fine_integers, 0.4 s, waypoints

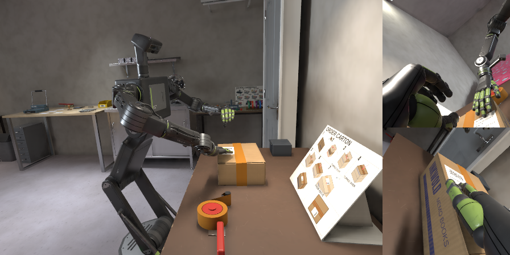R 443 -95 84, 4 25 -97, 17 95 25, 26, tips 55 104 74, 26 141 99, 4 147 107, -18 144 98, -40 124 84. L 426 168 235, 21 -79 -58, -15 56 -82, 26, tips 15 -26 124, 21 -67 126, 4 -67 125, -13 -68 121, -28 -70 109. Base. Camera 742 -1089 528, -38 90 -23, 93 37 -7
44295,-9549,8424,2653,30855,3988,2563,5516,10359,7424,2636,14107,9898,435,14738,10747,-1778,14444,9771,-4042,12412,8393,42607,16757,23481,-3474,26657,-13841,2578,1539,-2625,12418,2085,-6731,12554,441,-6675,12523,-1276,-6769,12115,-2785,-6985,10933,0,0,0

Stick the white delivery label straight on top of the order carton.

44470,-10534,7098,2722,30890,3825,2464,5472,10400,7429,2638,14336,9660,419,14349,11106,-1786,14439,9778,-4061,12481,8346,42577,16703,23494,-3471,26665,-13822,2597,1514,-2615,12484,2080,-6660,12558,444,-6769,12529,-1273,-6775,12112,-2781,-7003,10934,-11,2,-2
